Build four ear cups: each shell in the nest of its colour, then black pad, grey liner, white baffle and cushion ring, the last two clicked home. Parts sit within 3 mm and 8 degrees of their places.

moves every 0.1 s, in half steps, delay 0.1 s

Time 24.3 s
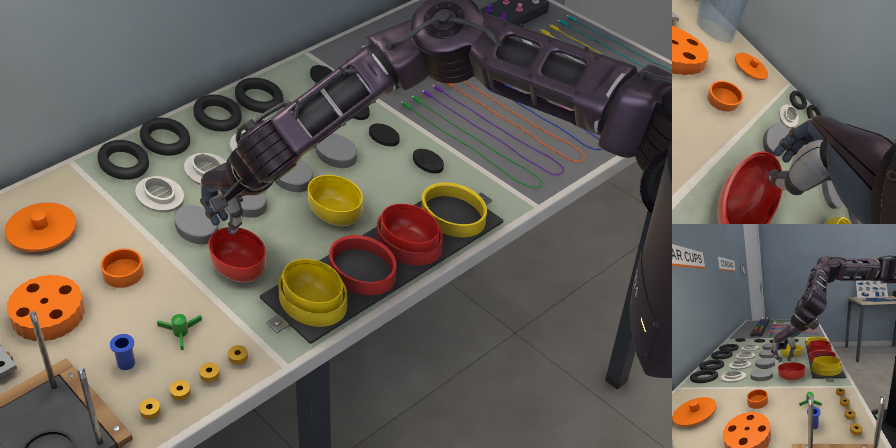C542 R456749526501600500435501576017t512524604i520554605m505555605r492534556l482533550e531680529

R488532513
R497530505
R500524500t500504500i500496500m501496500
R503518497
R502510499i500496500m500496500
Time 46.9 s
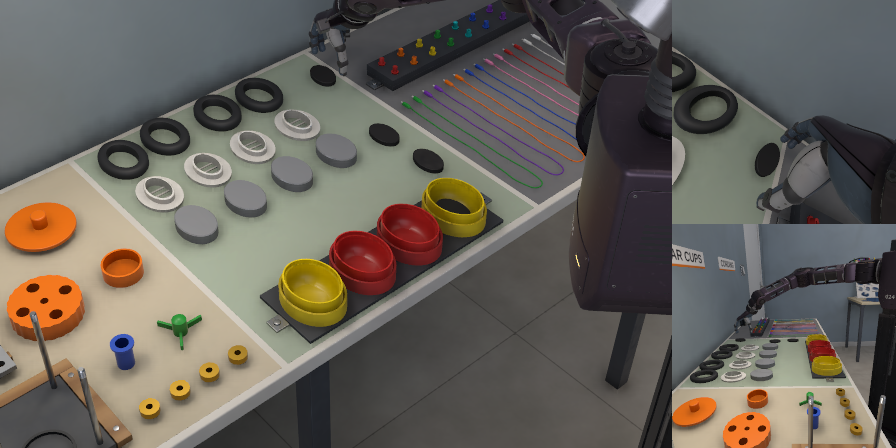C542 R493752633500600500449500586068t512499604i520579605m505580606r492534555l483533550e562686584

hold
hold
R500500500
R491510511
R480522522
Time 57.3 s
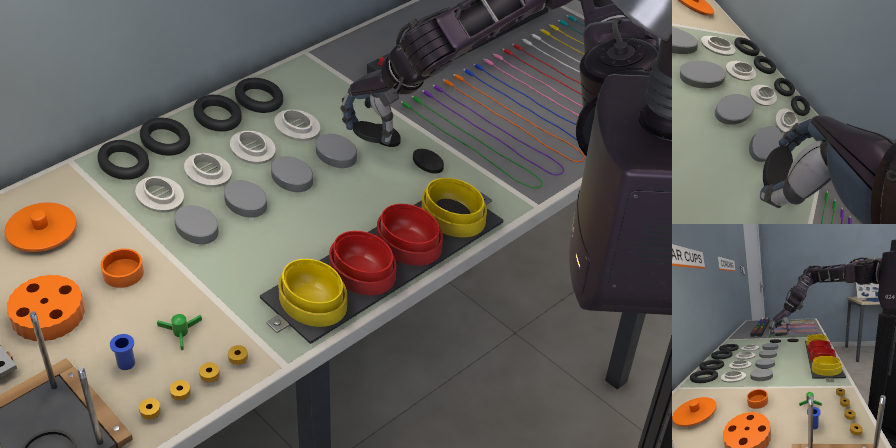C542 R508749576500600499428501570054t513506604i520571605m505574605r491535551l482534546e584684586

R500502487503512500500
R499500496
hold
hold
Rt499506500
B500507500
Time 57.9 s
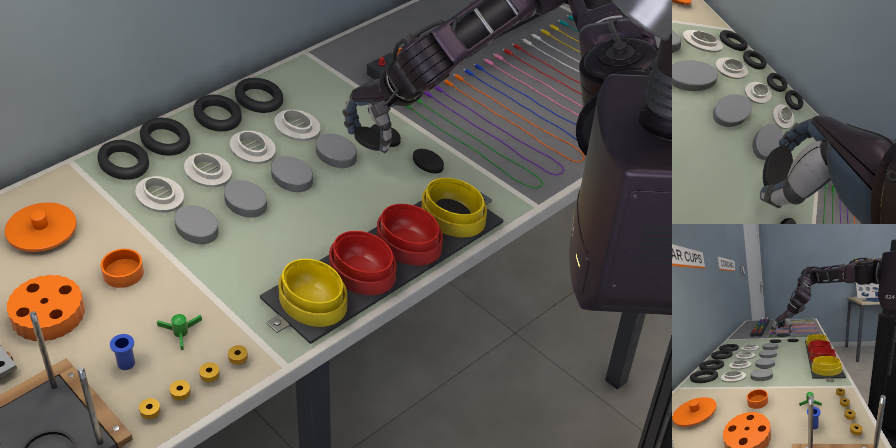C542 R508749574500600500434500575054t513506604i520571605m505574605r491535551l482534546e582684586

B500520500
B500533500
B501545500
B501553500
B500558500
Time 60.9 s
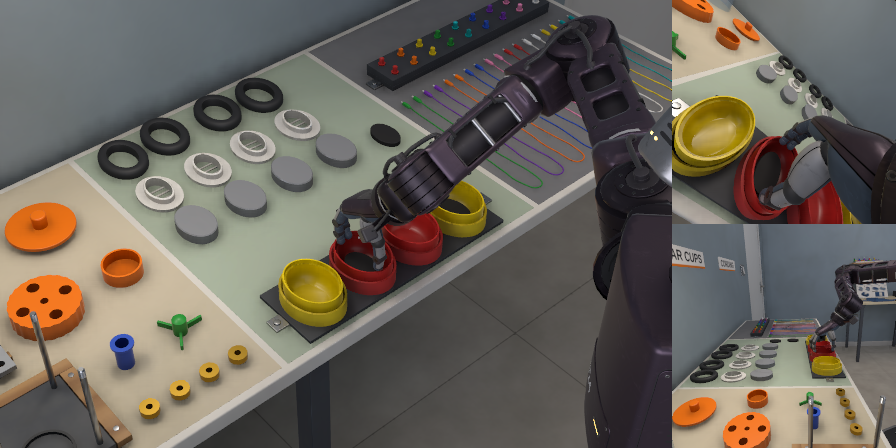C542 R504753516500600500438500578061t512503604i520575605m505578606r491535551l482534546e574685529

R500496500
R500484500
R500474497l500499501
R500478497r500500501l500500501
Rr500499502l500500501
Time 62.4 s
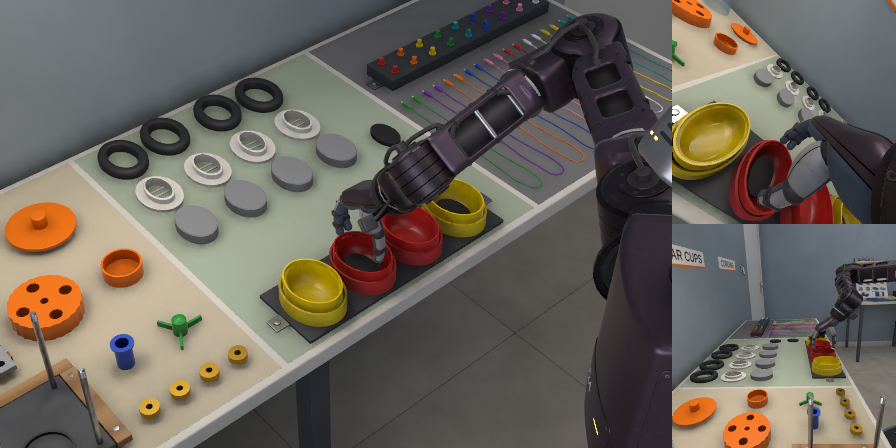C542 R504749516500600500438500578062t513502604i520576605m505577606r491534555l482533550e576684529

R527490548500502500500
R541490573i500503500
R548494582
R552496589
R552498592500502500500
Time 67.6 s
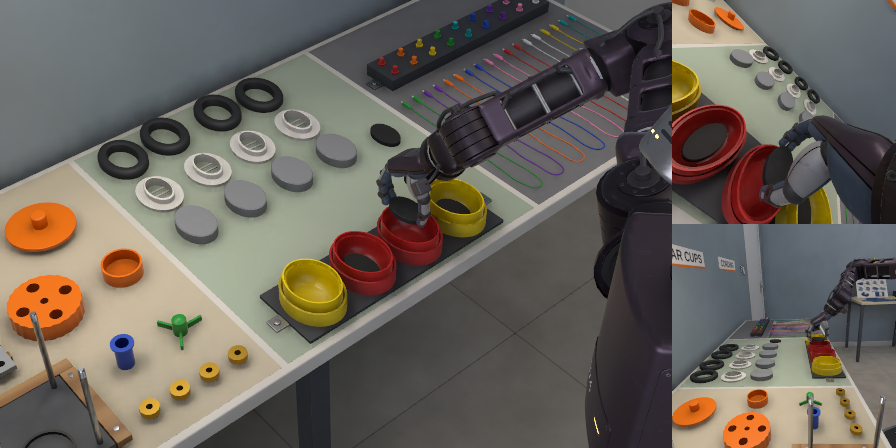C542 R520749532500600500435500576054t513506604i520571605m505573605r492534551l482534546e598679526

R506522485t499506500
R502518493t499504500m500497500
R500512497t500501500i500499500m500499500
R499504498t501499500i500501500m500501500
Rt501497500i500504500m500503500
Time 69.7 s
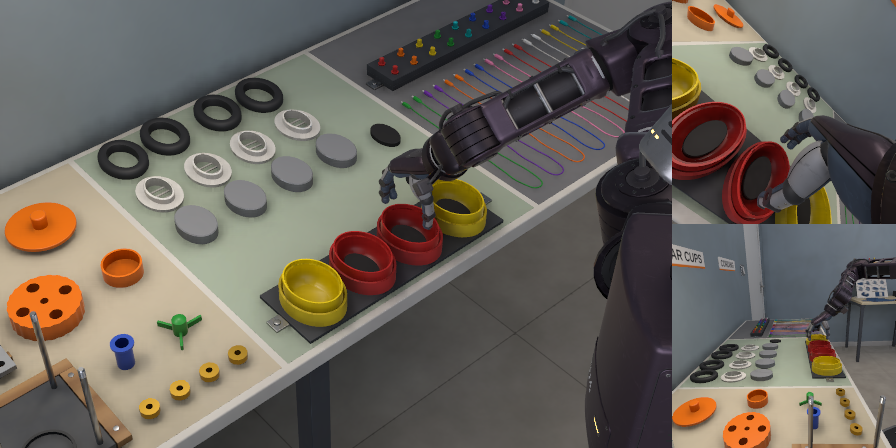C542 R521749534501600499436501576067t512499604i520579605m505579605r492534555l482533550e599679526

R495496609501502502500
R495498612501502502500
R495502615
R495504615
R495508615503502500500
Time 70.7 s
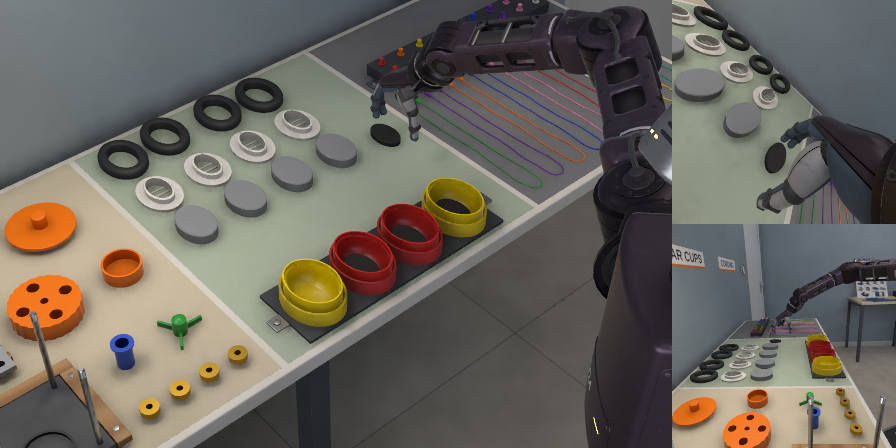C542 R519752588501600499438501578068t512499604i520580605m505580605r492534555l482533550e581683529

hold
hold
hold
hold
hold
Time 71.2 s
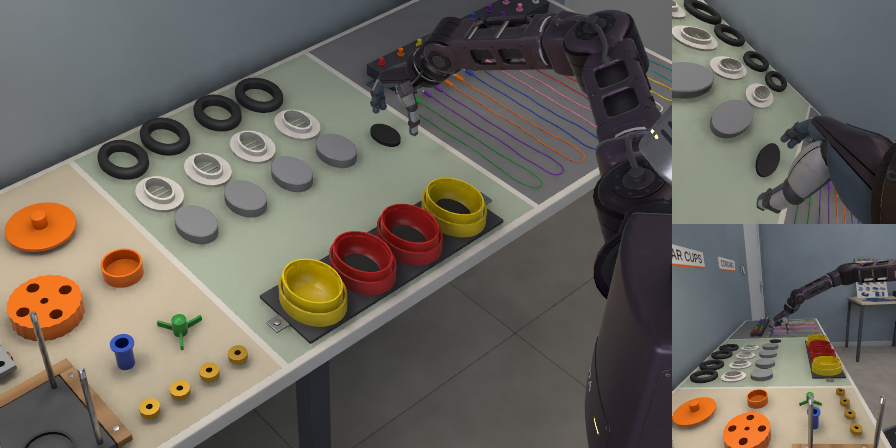C542 R519752590501600500438500578068t512499604i520580605m505580605r492534555l482533550e580683529

R499498496
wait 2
R486510509
R477522522
R474534525501498502500
R481536518
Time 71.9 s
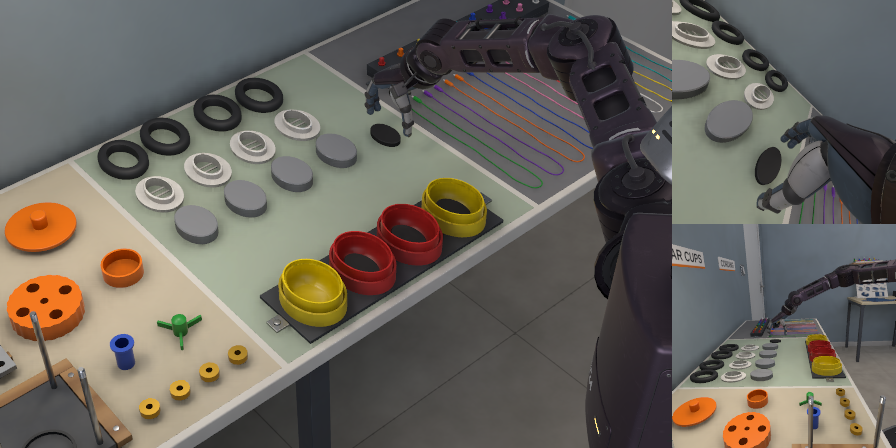C542 R516756593500600500437500578068t512499604i520580605m505580605r492534555l482533550e572687529

R491534508
R497530503t500506500i500495500m500495500
R500522497
R500514497i500495500m500495500
Rt500505500i500495500m500495500
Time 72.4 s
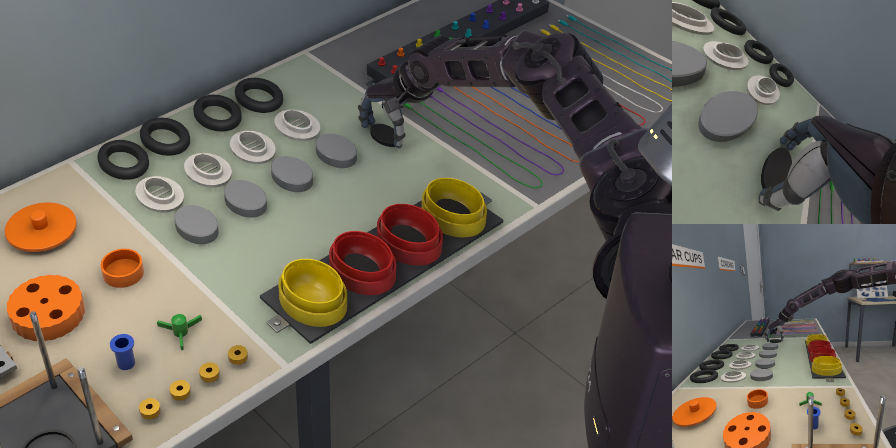C542 R514763595500600500437500578059t512504604i520575605m505575605r492534555l482533550e566691528

R500500497t500505500i500498500m500498500l500500499
Rt500506500i500498500m500498500r500500498l500500498
Rt500506500i500498500m500497500
Rt500506500m500496500r500500498l501500498
Rr500500498l501501498
Rr500500498
R498488491
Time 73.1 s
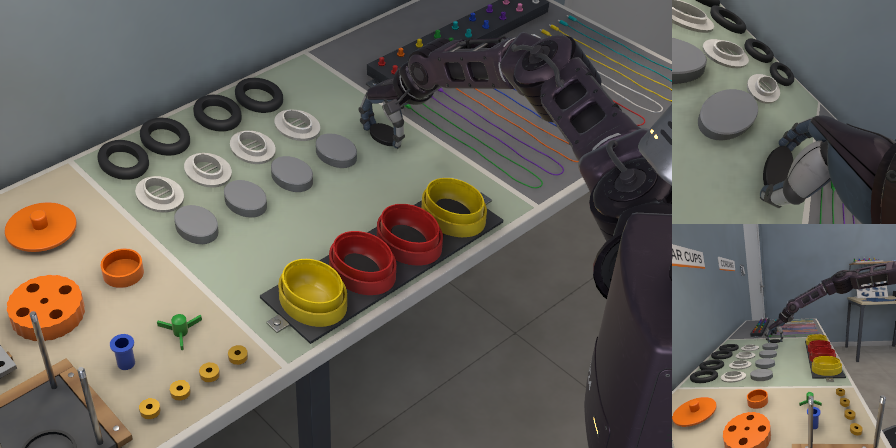C542 R514763595500600500437500578054t513506604i520571605m505574605r492534552l483534547e566692528

R497472484r500501498l500500499
R492460462
R483456433499498498500
R472460408
R469466398
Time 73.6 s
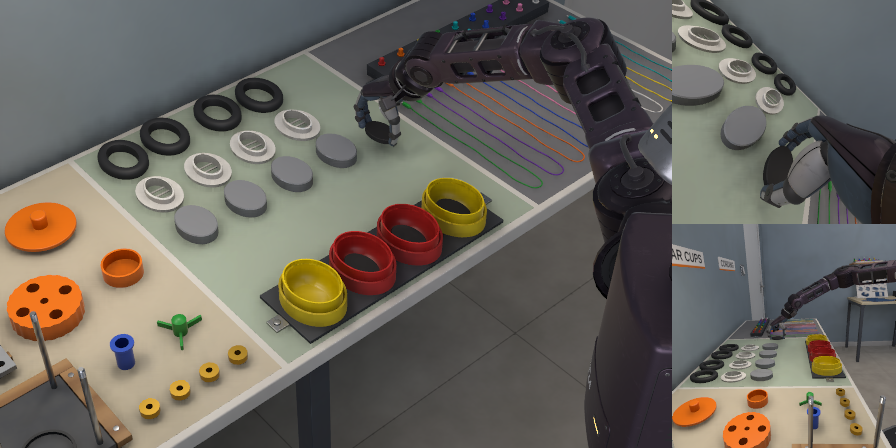C542 R511755584501600500436500577054t513506604i520571605m505574605r492535550l482534546e576685529

R466474392
R465480391
R465484391
R465486391498498501500
R467490389
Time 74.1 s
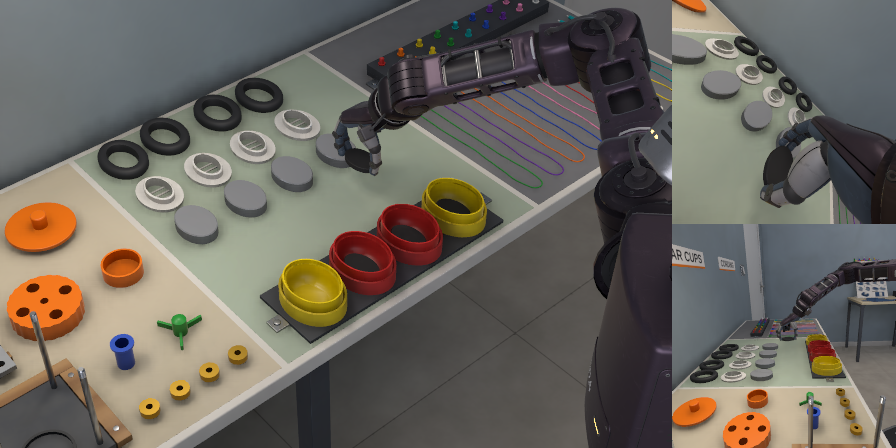C542 R503750560500600500436500577054t513506604i520571605m505574606r492535550l482534546e581683529

R467492389
R467494389
R465494391
R465496391500498500500
R465498391e441512498
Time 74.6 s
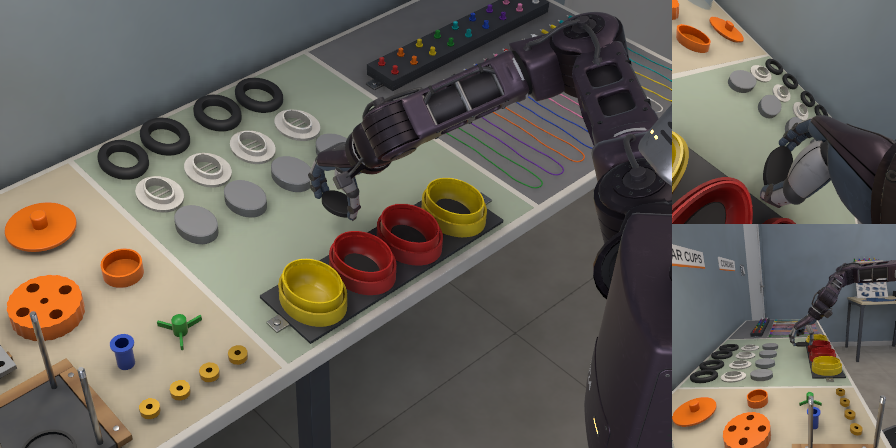C542 R495748533500600500436500577054t513506604i520571605m505574606r492535550l482534546e575684529

R465500391e430510494
R465500391e423506489
R470502402e429508487
R477502423499498498500e442504487
R486502449e458502488
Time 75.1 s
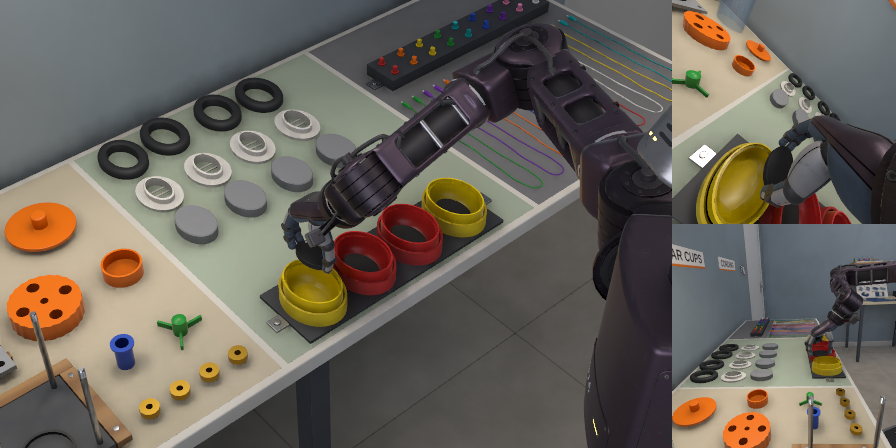C542 R486749506500600500435500576054t513506604i520571605m505574606r492535550l482534546e555687526

hold
R499500493
hold
hold
hold
hold
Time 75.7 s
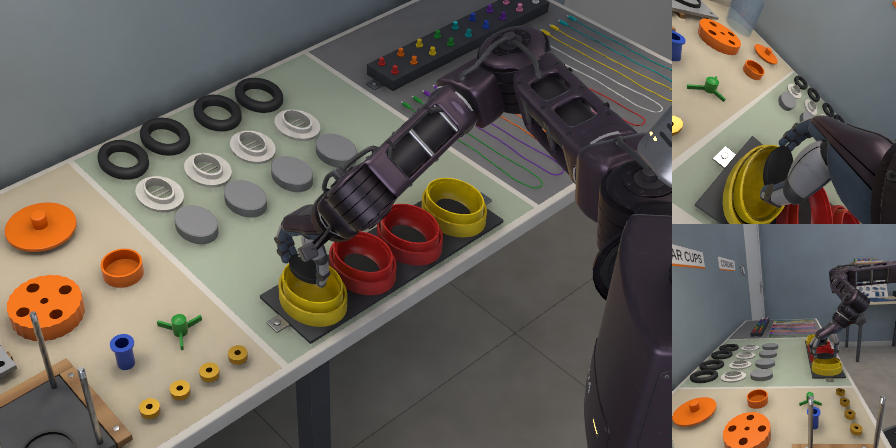C542 R485749503500600500435500576054t513506604i520571605m505574605r492535550l482534546e553687526

R502500499
R503500500
hold
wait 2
R506508492501504502500e493494498
R511518488501508502500e486492496
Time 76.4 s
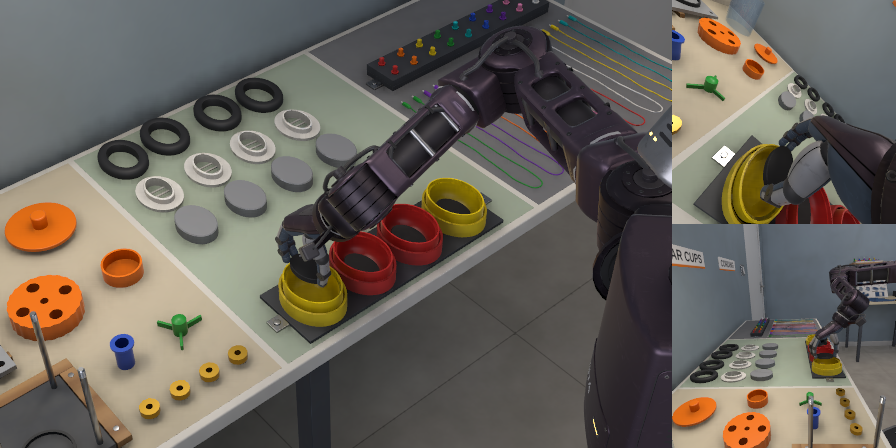C542 R486749503500600500435500576054t513506604i520571605m505574606r492535550l482534546e553687526

R509520489e490494498
R505516496t500504500
R502508499t500501500m500499500
R502504499t500499500i500501500m500501500
R500500497t500497500i500504500m500503500
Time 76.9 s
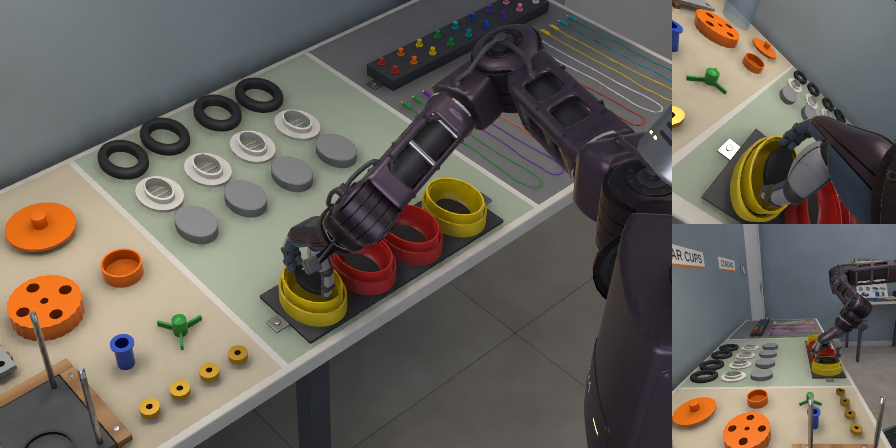C542 R487753502500600500437500578054t513506604i520571605m505574606r492535550l482534546e551686525

Rt500496500m500504500
Rt500497500
Ri500502500m500501500r500500502l500500501
Rm500499500r500499502
R502496499r500499502
R502484499l500500501
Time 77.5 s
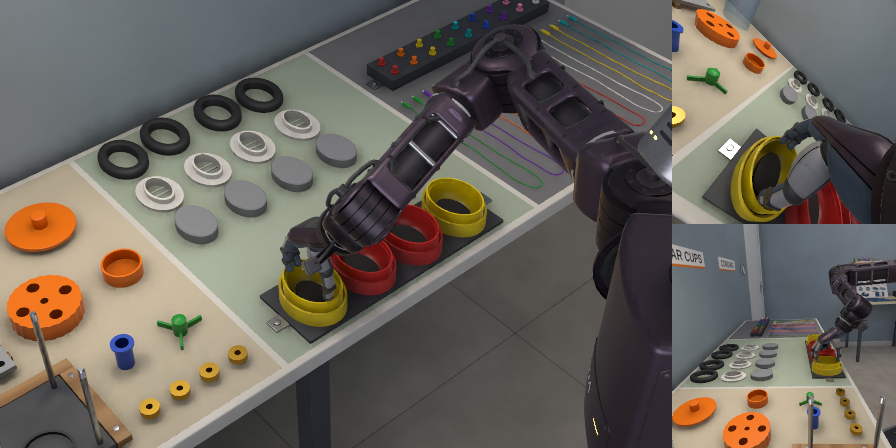C542 R487753502500600500437500578062t512502604i520576605m505577606r492534552l482534547e551686525

R502474499r500500502l500499502e505484503
R500478497e501482502
Rl500499502
Rr500500502
Rl500500501
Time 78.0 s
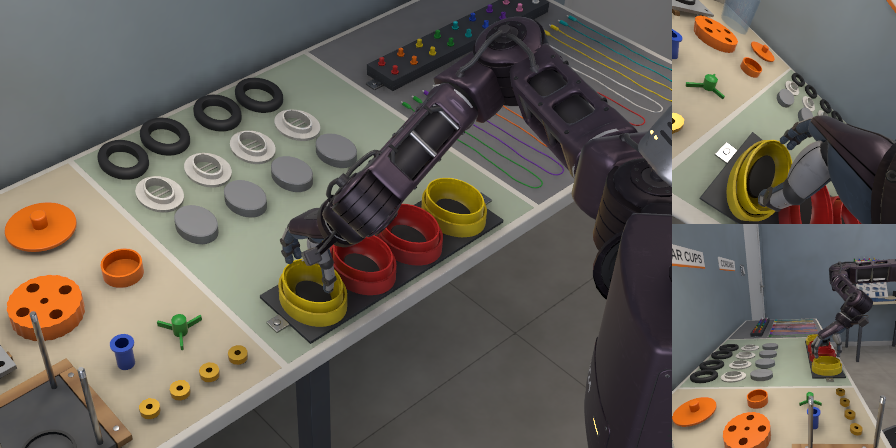C542 R487749502500600500437500578062t512502604i520576605m505577606r492534554l482532549e551684525

hold
R491496508t500489500i500511500m500511500
R471490522t500488499m500512500
R451488539i500510499
R435492550500498500500
R425496560
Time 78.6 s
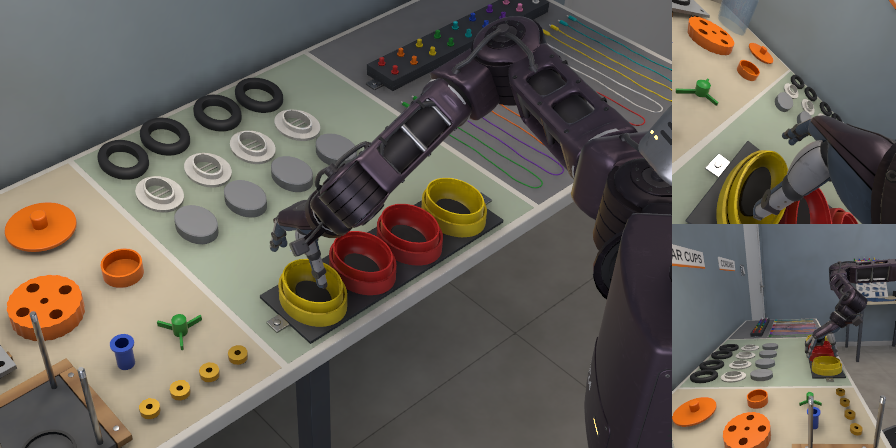C542 R480748507500600500437500578081t512491604i520587605m505588606r492534555l482533550e549683525

R422498563
R422500563
R424502562500498500500e452500478
R424506562e444502471
R422508563501498502500
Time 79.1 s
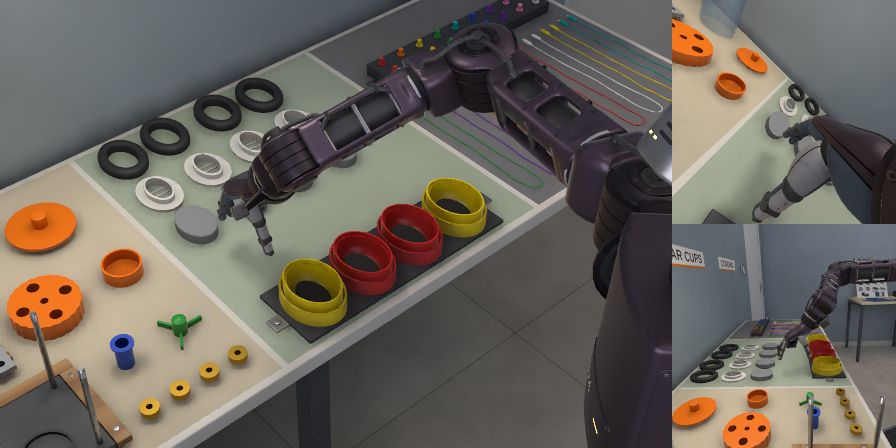C542 R461749523501600499436501577081t512490603i520589604m505589606r492534555l482533550e538683519

R433510554
R448508544
R468506527
R486502512
hold
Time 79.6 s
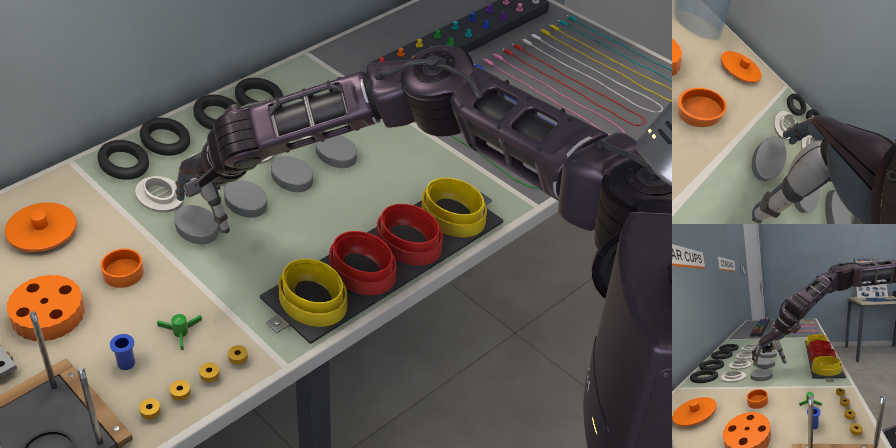C542 R448751534501600499436501577081t512490603i520589604m505589606r492534555l482533550e528686513

hold
hold
R489510512
R478522527
R479532528
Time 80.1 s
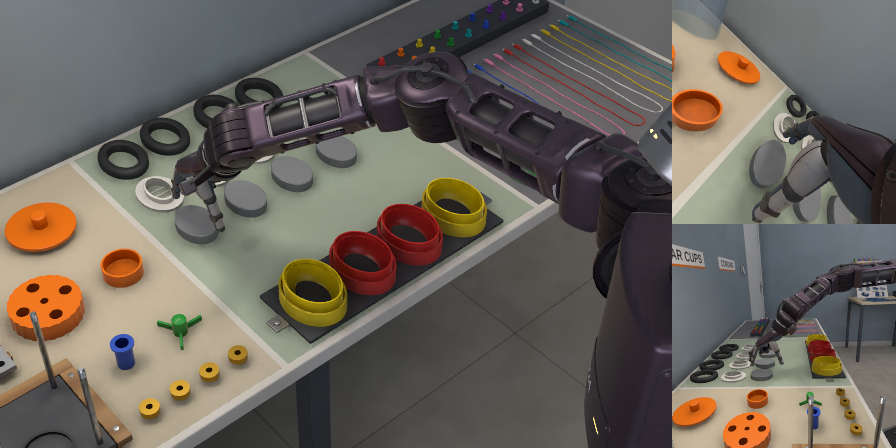C542 R445753537500600500436501577081t512490603i520589604m505589606r492534555l482533550e525689510

R486534520
R493534511
R497530503t500509501i500494501m500495500
R500522497t500516501i500486501m500489500
R503514497t500515501i500486501m500489500
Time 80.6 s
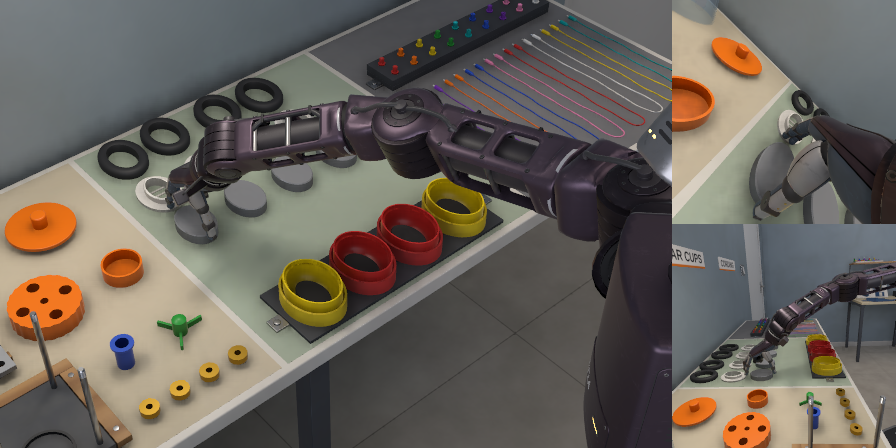C542 R443761540500600500436501577073t513497604i520582606m505584606r492534555l482533550e520696504

Rt500506500i500492500m500498500
Rt500504501i499501500r500500499
R502502499r500500498l501501499
Rl501501498
Rt500505501i500497501m500498500r500500498
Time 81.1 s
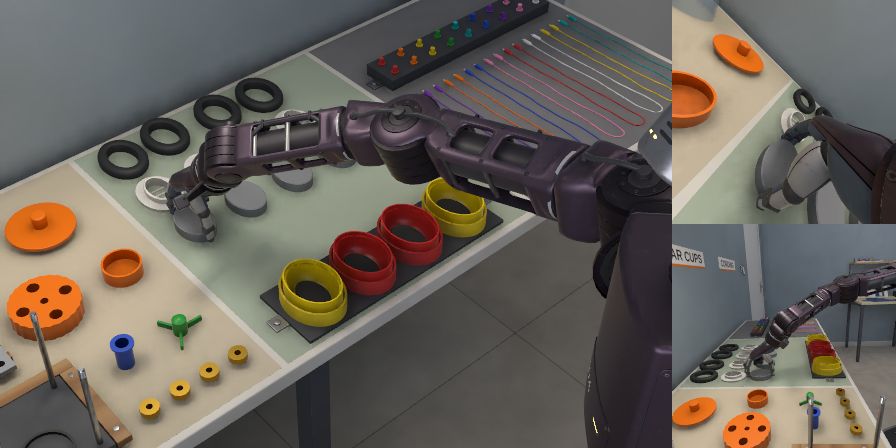C542 R443762540500600500436500577071t513499605i520582605m505583605r492534554l482533549e520696503

Rr500500498l500500498
Rm500497500
R505490496i500498500
R508472494
R521456482t500504500
R541448462e555442558
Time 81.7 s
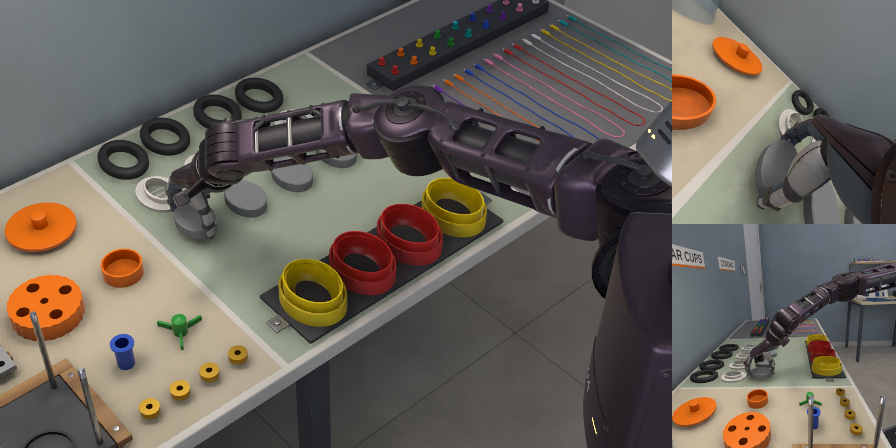C542 R444758539500600500436500577069t513500605i520580605m505582605r492534552l482533547e523692508

R561452446
R575460434500502500500
R580470430
R580476430
R580484430499502498500
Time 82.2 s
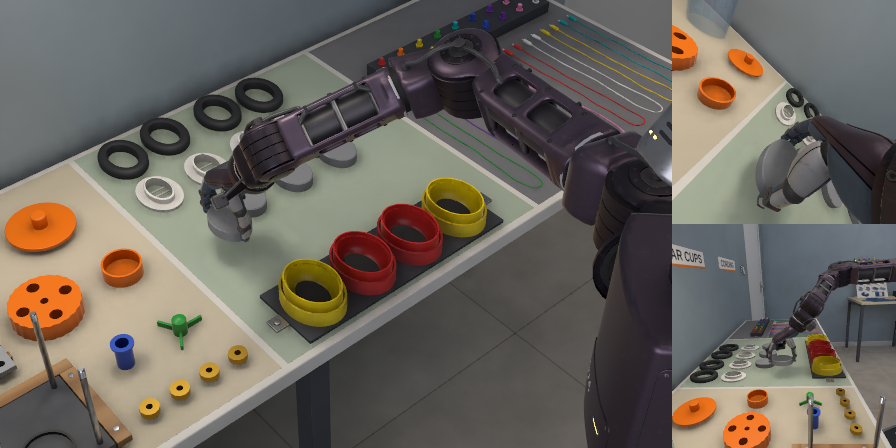C542 R462749524499600501436499577068t513500605i520580605m505582605r492534552l482533547e540683521

R581488429
R583492427499502498500
R581496429499502498500
R572500436e525498511
R558504448e515496506
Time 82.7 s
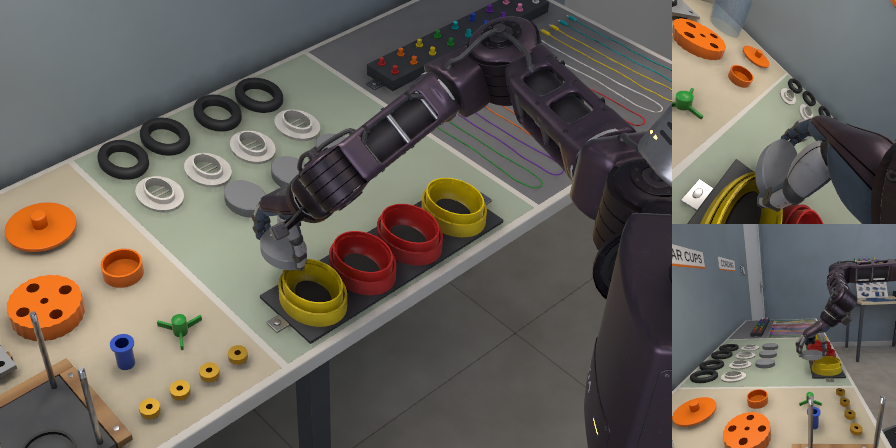C542 R479747509499600500438499578068t513501605i520580605m505582605r492534552l482533547e549683525

R535504467
R517502483
hold
hold
hold
R506508492500502500500
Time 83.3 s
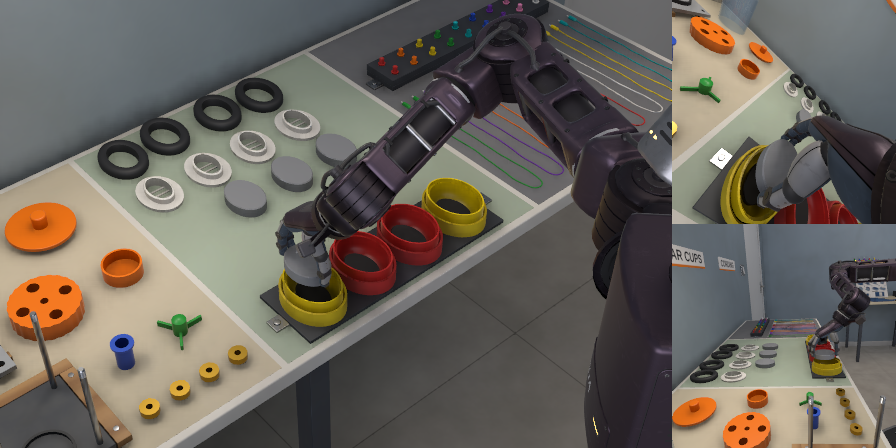C542 R486748503500600500438500578068t513501605i520580605m505582605r492534552l482533547e551682525

R511514485500504500500e492498499
R512518487e489498496
R505516493
R503514497t500501500i500499500m500499500
R502510499t500499500i500501500m500501500
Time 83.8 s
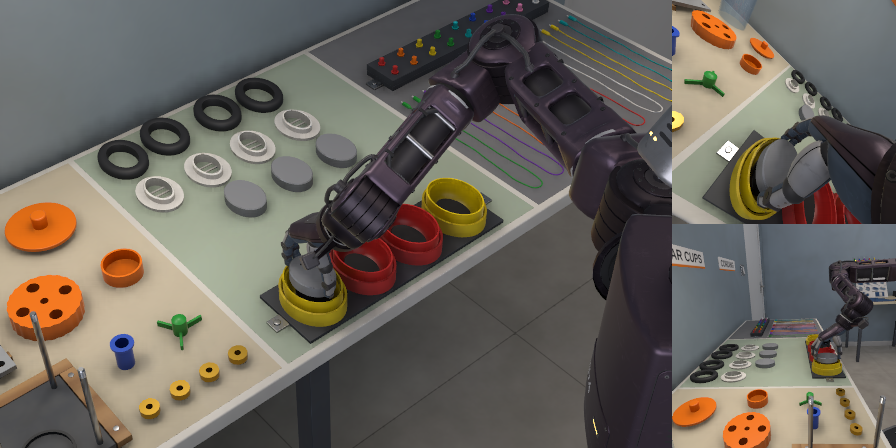C542 R487752502500600500439500579068t513501605i520580605m505582605r492534552l482533547e550683525

Rt500496500i500504500m500504500
R499498498t500495500i500506500m500506500
R499484498t500491499i500507499m500507500r500500502l500500501
R500474497m500507500
R502478499m500502500
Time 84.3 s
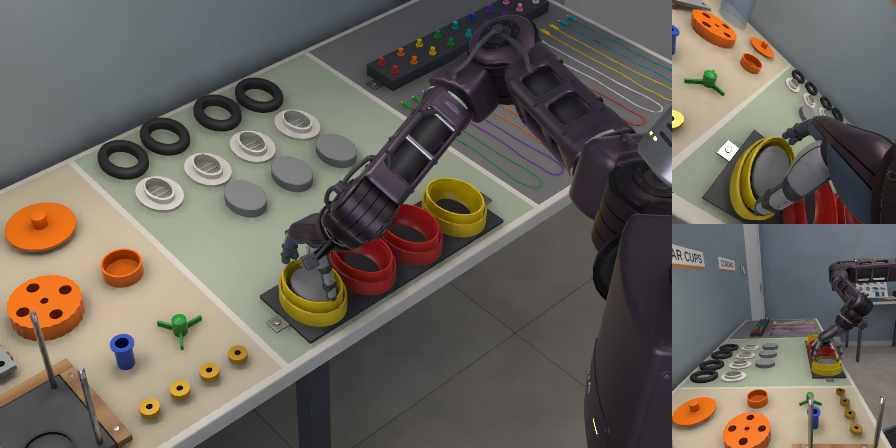C542 R487750502500600500439500579081t512492604i520588605m505589606r492534553l482533548e550682525

Rr500500502l500500501
Rl500500501
Rl500500501
Rl500500501
R495496510l500500501
R485492531
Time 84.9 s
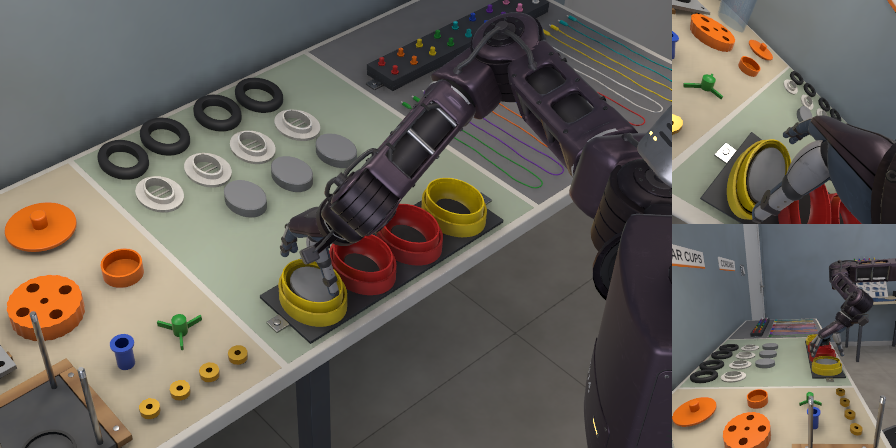C542 R487749502500600500439500579081t512490603i520589604m505589606r492534555l482533549e551682525

R473488557e515492503
R464490578500498500500e515488503
R459496587
R456500590501496502500
R457500591
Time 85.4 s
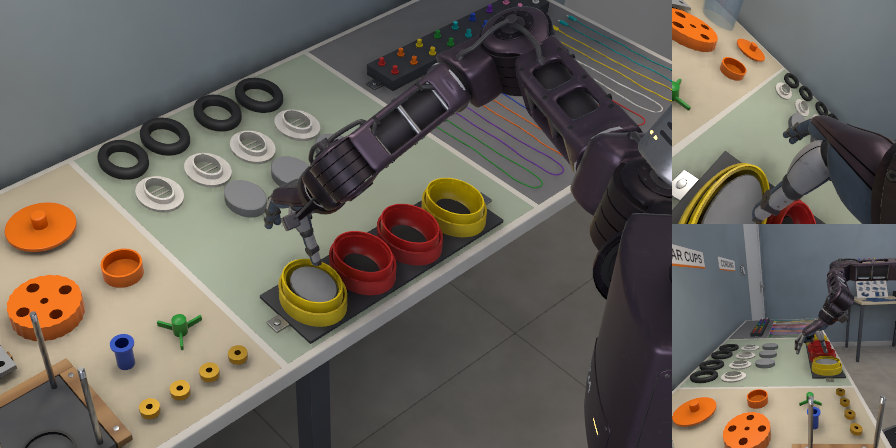C542 R480747516501600500438501579081t512490603i520589604m505589606r492534555l482533550e553680526

R457502591
R457508591501498502500
R457512589501496502500
R461512580
R469510563
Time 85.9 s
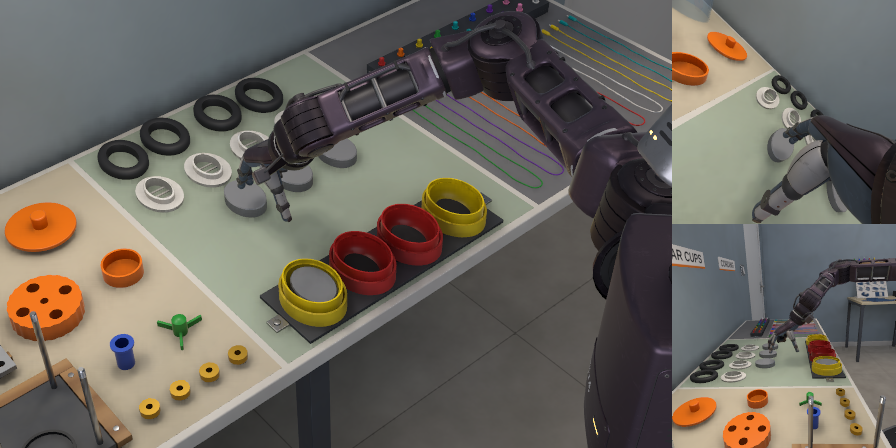C542 R469749540500600500436500577081t512490603i520589604m505589606r492534555l482533550e549681524

R481508537
R492504515
hold
R502498499
hold
R500500500
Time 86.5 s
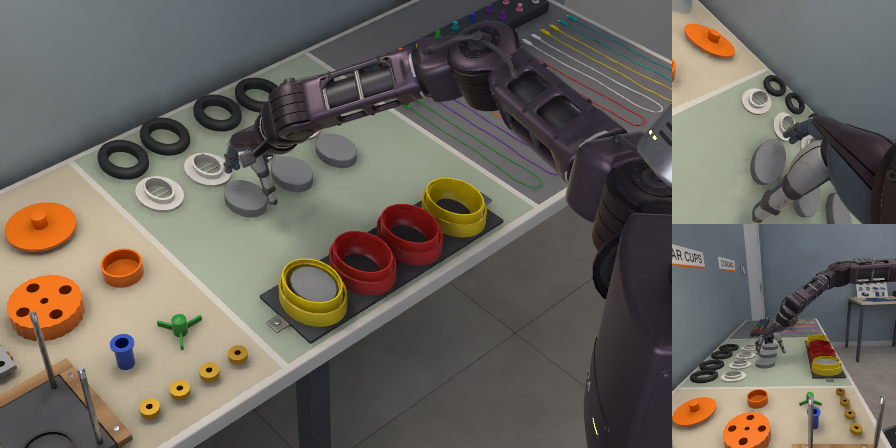C542 R465751549500600500436500577081t512490603i520589604m505589606r492534555l482533550e544683522

R489508512502498499500
R478520524
R477532525
R483536517e463520479
R492534509
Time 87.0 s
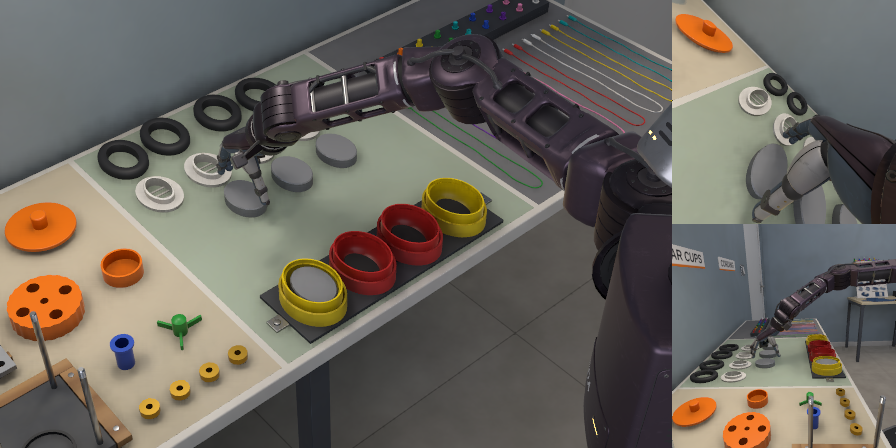C542 R461757554501600500435500576081t512490603i520589604m505589606r492534555l482533550e536687518

R497528503t500504501i500494501m500495500
R502522499t500511501i500485501m500489500
R503514497t500512501m500489500
R503506497t500512500i500488500m500489500
Rt500503501i499501500m500501500
